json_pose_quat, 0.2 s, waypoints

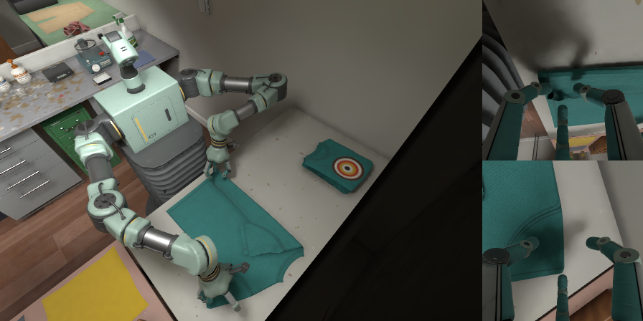R 722 -203 58, 27 0 -96, 48 -87 14, 84, tips 0 -50 147, 43 25 147, -43 25 147. L 347 70 38, 9 -31 -95, 88 47 -8, 39, tips 0 28 147, 24 -14 147, -24 -14 147. Base. Camera 896 -237 901, -48 39 -78, 69 72 -6
{"right": {"position": [0.722, -0.203, 0.058], "rotation": [0.037, 0.957, 0.254, 0.133], "gripper": 0.084, "thumb": [0.000, -0.050, 0.147], "index": [0.043, 0.025, 0.147], "middle": [-0.043, 0.025, 0.147]}, "left": {"position": [0.347, 0.070, 0.038], "rotation": [0.118, 0.499, 0.850, -0.115], "gripper": 0.039, "thumb": [0.000, 0.028, 0.147], "index": [0.024, -0.014, 0.147], "middle": [-0.024, -0.014, 0.147]}, "base": [0.000, 0.000, 0.000]}

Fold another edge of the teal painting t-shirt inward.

{"right": {"middle": [-0.044, 0.025, 0.147]}, "left": {"position": [0.347, 0.062, 0.033], "rotation": [0.130, 0.501, 0.849, -0.103], "thumb": [0.000, 0.027, 0.146], "index": [0.025, -0.014, 0.146]}}
